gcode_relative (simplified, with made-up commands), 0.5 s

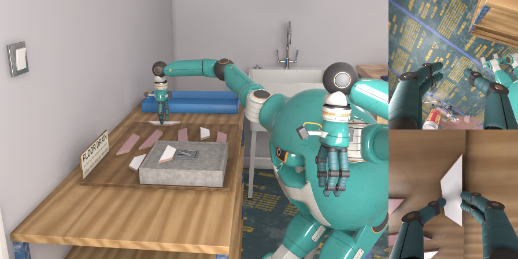R 265 -758 35, -1 1 -100, -58 -81 0, 27, tips 0 -22 145, 12 22 146, -12 21 147. L 368 400 199, 13 8 -99, -38 -92 -12, 39, tips 0 29 145, 12 -28 147, -12 -28 147. Base. Camera 1040 1063 628, -44 -85 -31, -89 46 -2

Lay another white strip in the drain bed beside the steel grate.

T1 G91 G1 X0.2 Y0.3 Z2.3 A-0.1 B-0.2 C0.0 S7.0
T1 M100 (thumb) 0.0 14.7 -5.7
T1 M100 (index) 0.0 -11.5 -3.7
T1 M100 (middle) 0.0 -11.5 -4.3
T2 G91 G1 X0.0 Y0.0 Z0.0 A0.0 B0.0 C0.0 S39.3
